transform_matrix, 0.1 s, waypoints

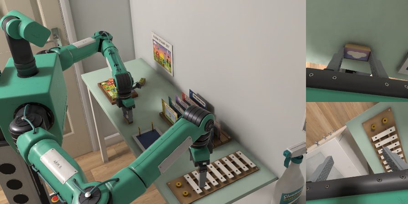R 601 -400 220, 0 0 -100, 0 100 0, 110. L 404 201 32, 1 -1 -100, 38 -93 1, 54. Base. Camera 393 -1112 1004, 9 82 -57, 99 -15 -6
right matrix: -1.000 0.000 -0.002 0.601 0.000 1.000 0.000 -0.400 0.002 0.000 -1.000 0.220; gripper: 0.110
left matrix: 0.926 0.378 0.006 0.404 0.378 -0.926 -0.005 0.201 0.004 0.007 -1.000 0.032; gripper: 0.054
base: 0.000 0.000 0.000

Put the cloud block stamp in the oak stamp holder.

right matrix: -1.000 0.000 -0.001 0.601 0.000 1.000 0.000 -0.399 0.001 0.000 -1.000 0.221
left matrix: 0.925 0.379 0.008 0.404 0.379 -0.925 -0.005 0.201 0.006 0.008 -1.000 0.042; gripper: 0.047
